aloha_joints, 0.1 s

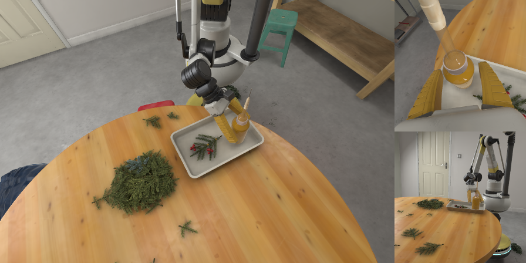R joints -35 31 161 43 76 105, 314 413 72, -18 68 -71, 97 26 0, 89. Torso joints 14. Camera 644 558 649, -32 -38 -87, -72 69 -4
[-0.620, 0.544, 2.808, 0.749, 1.320, 1.830, 0.80, 0.014]

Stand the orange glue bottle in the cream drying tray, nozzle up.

[-0.599, 0.520, 2.793, 0.753, 1.334, 1.814, 0.80, 0.014]
